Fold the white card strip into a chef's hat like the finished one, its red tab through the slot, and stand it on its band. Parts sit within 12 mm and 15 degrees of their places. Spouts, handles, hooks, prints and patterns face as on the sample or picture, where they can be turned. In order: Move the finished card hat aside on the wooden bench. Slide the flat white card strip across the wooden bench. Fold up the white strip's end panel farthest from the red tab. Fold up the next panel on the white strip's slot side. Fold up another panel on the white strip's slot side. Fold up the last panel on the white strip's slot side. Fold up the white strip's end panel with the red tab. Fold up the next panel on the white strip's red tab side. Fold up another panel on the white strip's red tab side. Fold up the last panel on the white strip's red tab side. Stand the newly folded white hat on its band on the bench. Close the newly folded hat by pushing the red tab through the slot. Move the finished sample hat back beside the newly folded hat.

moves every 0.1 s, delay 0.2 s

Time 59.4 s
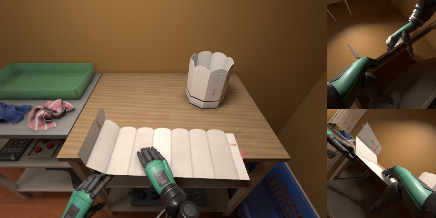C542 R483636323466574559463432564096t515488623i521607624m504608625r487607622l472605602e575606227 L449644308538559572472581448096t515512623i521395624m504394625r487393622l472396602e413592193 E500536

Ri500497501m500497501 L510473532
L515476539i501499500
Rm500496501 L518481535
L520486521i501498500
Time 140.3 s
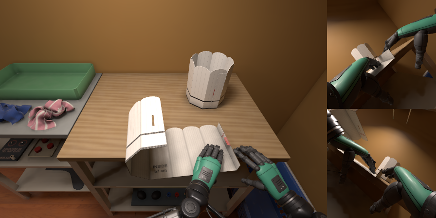C542 R569634322462558572473419552096t515488623i522610622m504606626r487607622l472605602e575601202 L545636326535573559463569437096t515512623i521397625m504393625r487393621l472396602e440604254 E500536

R511518477i501493503 L493474489m501500500
R510521490i499497501 L492481494i500494499m500499500
R506525497i499499500e500505510 L480492499i501488497
R501528495i499500500e498505508 L465499501i501488497
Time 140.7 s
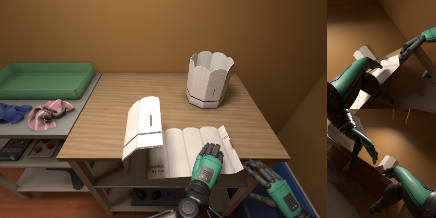C542 R574640312462558572473419552096t515488623i522606624m504606626r487607622l472605602e573599197 L542629323533574558463567436096t515512623i520408628m504395625r487393621l472396602e436604254 E500536

R492522493e493503503 L458506500
R482513493e489502498 L462510500
R472505495e487499493 L475515500
R466501497e492497490 L490519500
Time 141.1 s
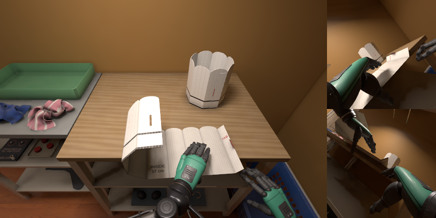C542 R573650309462558572473419552096t515488623i521605624m504606626r487607622l472605602e572601200 L528629322533574558462567436096t515512623i521395625m504394626r487393621l472396602e424602252 E500536

R475497502e499497492 L499518500
R489494505e503499497 L501516499
R498494505 L501510500
L500505500
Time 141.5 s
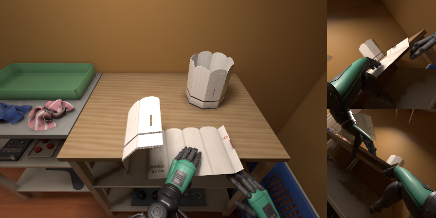C542 R562650310462559572473419552096t515488623i521606624m504606626r487607622l472605602e568600197 L524636323533574558463567436096t515512623i521395624m504394625r487393621l472396602e420601249 E500536

hold
Li500502501
R500499500 Li500503501m501504501
R496491497
R492481494 Lm501505501
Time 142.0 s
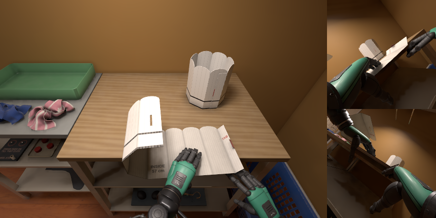C542 R562649310462559571473419552096t515488623i521606624m504606626r487607622l472605602e569600197 L524637323534574559463568436096t515512623i521392623m504391625r487393621l472396602e420602249 E500536

R493474495 Li500504502
R497472499 Lm500505501
R496473513e510496498 Lm500506501
R490474528e514502511 Li501504502
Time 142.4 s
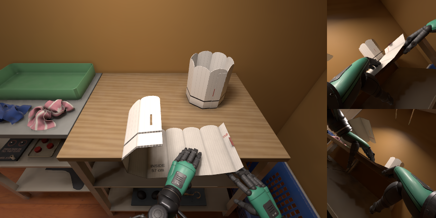C542 R559642309462559571473419552096t515488623i521606624m503606626r487607622l472605602e569598192 L524637323534573559463568437096t515512623i521392623m504392625r487393621l472396602e420602249 E500536

R484476536m501501499e514507519
R481480535e511508521 Lm500506502
R479485523 Li500505502
R478488508
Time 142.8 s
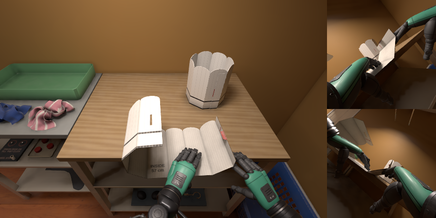C542 R555631318462559571473419552096t515488623i521605625m504606625r487607622l472605602e574598195 L524637323534573559463568437096t515512623i521393624m504392625r487393621l472396602e420602249 E500536

R481493499i500502499 Lm501507502
R485497498 Lm501507501
R490500499
R494500500
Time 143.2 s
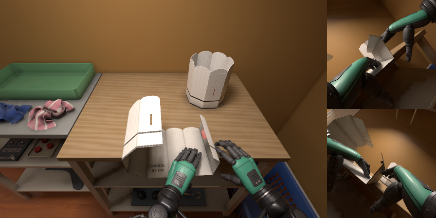C542 R547626324462559571473419552096t515488623i521605625m504606625r487607622l472605602e574599198 L524636323534573559463568437096t515512623i521394624m504393625r487393621l472396602e420602249 E500536

R497500500i501504499 L500504500m500507501
Ri501505498
R504501501i502505498
R509501501
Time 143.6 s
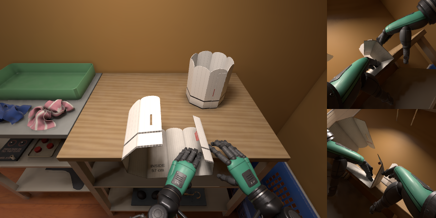C542 R544625323462559571473419552096t515488623i520604625m504606625r487607622l472605602e573599197 L524636323534573559463568437096t515512623i521394624m504393625r487393621l472396602e420602249 E500536

R512502502
R514505502
R514508500i500499500
R513509497i500499501e502499500
